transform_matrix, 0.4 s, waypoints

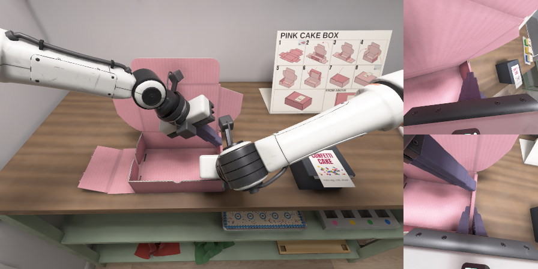R 456 -57 892, 56 2 -83, 3 -100 0, 9. L 508 -43 947, 21 -57 -79, -10 -82 56, 0. Base. Head 0 46. Camera 145 1 1343, 70 0 -71, 0 -100 0
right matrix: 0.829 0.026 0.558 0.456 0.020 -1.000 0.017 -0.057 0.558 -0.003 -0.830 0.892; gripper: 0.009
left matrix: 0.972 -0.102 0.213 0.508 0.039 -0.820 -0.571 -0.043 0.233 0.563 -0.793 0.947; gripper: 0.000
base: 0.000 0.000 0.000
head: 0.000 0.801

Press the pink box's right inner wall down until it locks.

right matrix: 0.839 0.026 0.544 0.456 0.022 -1.000 0.013 -0.058 0.544 0.001 -0.839 0.884; gripper: 0.024
left matrix: 0.975 -0.097 0.200 0.508 0.027 -0.842 -0.539 -0.041 0.220 0.531 -0.818 0.924
